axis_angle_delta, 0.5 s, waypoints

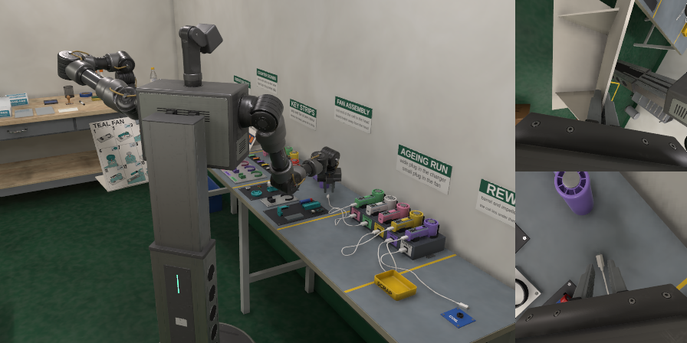R 613 -414 849, 33 2 -94, 22 -97 6, 25. L 333 417 1197, -31 -39 -87, -54 -67 50, 3. Base. Camera -1430 -696 1782, 88 28 -38, 30 -96 -1

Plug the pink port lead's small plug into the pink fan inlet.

right position: 0.3 0.0 -3.2; rotation: -1.00 0.04 -0.08 8.0
left position: 0.0 0.0 0.1; rotation: -0.85 0.52 -0.01 0.2; gripper: 0.0
base: 0.0 0.0 0.0
